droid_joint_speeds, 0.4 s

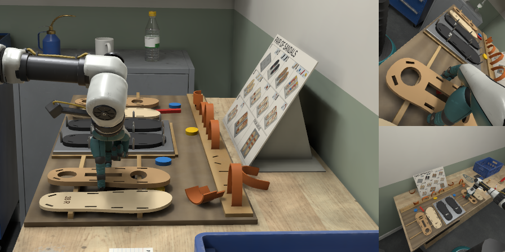R joints 17 63 50 95 -91 -95, 326 -616 37, 0 1 -100, 50 87 0, 79, tips 16 1 125, 23 94 126, 7 96 125, -10 41 58, -21 40 53. Torso joints 444. Base. Camera -239 -1745 525, 55 79 -29, 83 -56 3

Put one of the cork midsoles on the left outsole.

[-0.38, 0.19, 0.73, 0.31, 0.31, 0.53, 0.33, 0.000, 0.000, 0.000, 0.000, 0.000, 0.000, 0.000, 0.000, 0.000, 0.000, 0.002, -0.003, -0.001, 0.003, -0.002, 0.000, 0.000, 0.000, 0.000]
